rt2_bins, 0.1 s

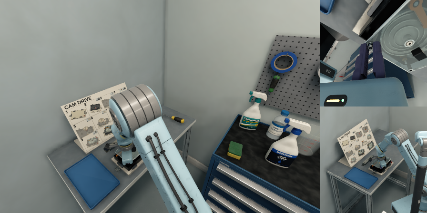R 525 123 73, 0 0 -100, 99 -14 0, 10. Base. Camera 23 152 682, 79 -31 -53, -37 -93 0

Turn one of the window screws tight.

0 127 128 128 127 128 86 255 128 128 128
